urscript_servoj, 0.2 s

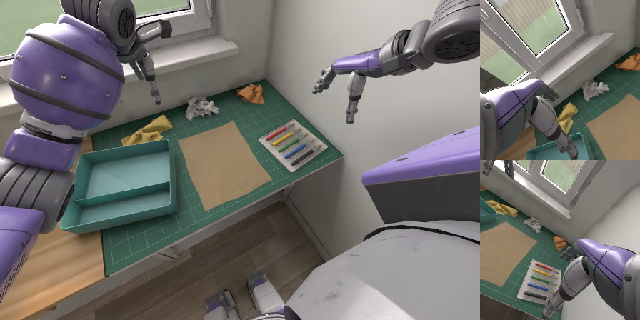R joints 34 125 -39 135 75 -27 46, 331 -373 315, 0 0 -100, 100 0 0, 96, tips 15 -12 123, 21 106 124, 4 106 125, -13 107 122. L joints 73 7 -43 84 21 -97 42, 582 11 305, 0 0 -100, -100 0 0, 96, tips 15 12 123, 21 -106 124, 4 -106 125, -13 -107 122. Torso joints 518. Base. Head -23 56. Camera 93 -28 602, 51 -22 -83, -40 -92 0
servoj([0.5957, 2.1755, -0.6855, 2.3640, 1.3123, -0.4780, 0.8010]) # right
rq_move(0) # right
set_thumb([0.015, -0.012, 0.123]) # right
set_index([0.021, 0.106, 0.124]) # right
set_middle([0.004, 0.106, 0.125]) # right
set_ring([-0.013, 0.107, 0.122]) # right
servoj([1.2768, 0.1240, -0.7500, 1.4741, 0.3702, -1.6969, 0.7316]) # left
rq_move(0) # left
set_thumb([0.015, 0.012, 0.123]) # left
set_index([0.021, -0.106, 0.124]) # left
set_middle([0.004, -0.106, 0.125]) # left
set_ring([-0.013, -0.107, 0.122]) # left
set_torso([0.518])
set_base([0.000, 0.000, 0.0000])
set_head([-0.4088, 0.9835])

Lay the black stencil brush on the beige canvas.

servoj([0.5579, 2.1377, -0.6402, 2.3419, 1.3079, -0.4882, 0.7666]) # right
servoj([1.2791, 0.1236, -0.7499, 1.4738, 0.3702, -1.6972, 0.7315]) # left
